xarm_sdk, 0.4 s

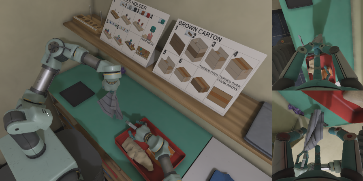R 478 -52 154, 13 90 -41, -99 14 0, 69, tips 0 -42 146, 37 21 147, -37 21 147. L 483 139 312, 21 36 -91, 90 28 32, 0, tips 0 6 148, 5 -3 148, -8 -7 148. Base. Camera 47 -437 1043, 53 46 -71, 70 -71 6
right.set_servo_cartesian([478.4, -52.3, 154.4, -179.4, 66.0, -97.4])
right.set_gripper_position(411)
right.move_thumb(0.0, -42.2, 146.4)
right.move_index(36.5, 21.3, 146.8)
right.move_middle(-36.9, 21.2, 146.5)
left.set_servo_cartesian([482.7, 139.0, 311.7, 160.6, -15.7, 112.8])
left.set_gripper_position(0)
left.move_thumb(0.0, 6.0, 147.6)
left.move_index(5.3, -2.6, 147.7)
left.move_middle(-8.1, -6.5, 148.4)
base.move(0.0, 0.0, 0.0)

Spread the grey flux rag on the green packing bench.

right.set_servo_cartesian([478.6, -52.4, 154.4, -179.5, 65.9, -97.4])
right.set_gripper_position(415)
right.move_thumb(0.0, -42.3, 146.5)
right.move_index(36.8, 21.6, 146.9)
right.move_middle(-36.8, 21.5, 146.6)
left.set_servo_cartesian([490.5, 153.7, 310.8, 153.0, -23.9, 108.9])
left.set_gripper_position(251)
left.move_thumb(0.0, -22.5, 127.1)
left.move_index(-28.2, 16.5, 116.0)
left.move_middle(27.5, 16.3, 116.4)
